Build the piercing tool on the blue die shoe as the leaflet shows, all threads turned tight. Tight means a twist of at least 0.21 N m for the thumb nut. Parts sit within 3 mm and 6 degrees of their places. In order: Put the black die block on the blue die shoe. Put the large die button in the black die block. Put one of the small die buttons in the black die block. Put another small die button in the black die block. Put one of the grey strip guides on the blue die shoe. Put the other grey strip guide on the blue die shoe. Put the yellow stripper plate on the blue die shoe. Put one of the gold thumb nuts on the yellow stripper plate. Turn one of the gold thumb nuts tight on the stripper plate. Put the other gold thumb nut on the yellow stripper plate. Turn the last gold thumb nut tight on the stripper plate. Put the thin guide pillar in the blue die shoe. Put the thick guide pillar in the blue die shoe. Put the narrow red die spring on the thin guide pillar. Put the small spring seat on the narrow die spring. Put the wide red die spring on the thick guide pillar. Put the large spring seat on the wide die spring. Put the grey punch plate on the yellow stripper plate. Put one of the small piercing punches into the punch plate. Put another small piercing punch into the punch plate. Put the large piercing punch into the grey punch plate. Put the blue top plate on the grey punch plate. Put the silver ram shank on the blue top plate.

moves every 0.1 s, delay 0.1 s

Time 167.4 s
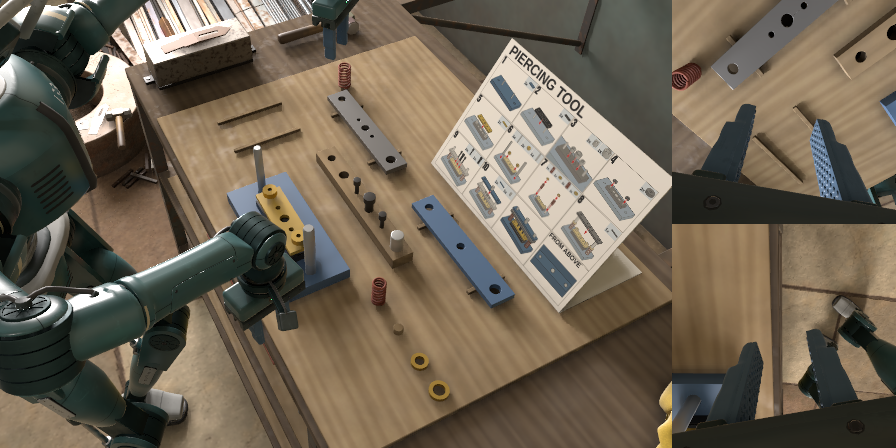C549 R472731400500600500424500435035e421654349 L499712557500600500465500406043e426666569

L506517554500486500500
L506523551501487500500
L505531544501488500500
L505537535501489500500
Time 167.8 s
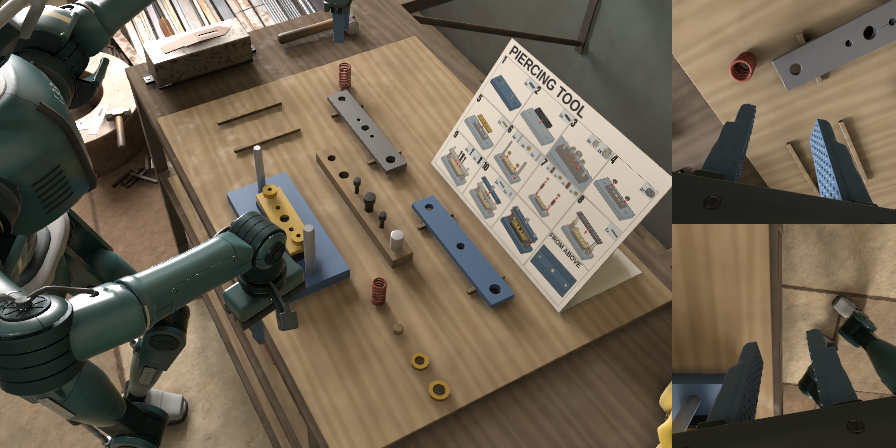C549 R472731400500600500424500435035e421654349 L501721576499600500482500402043e427671569

L504539524501492499500
L503536514501494499500
L501529507500495500500
L501523502500497500500
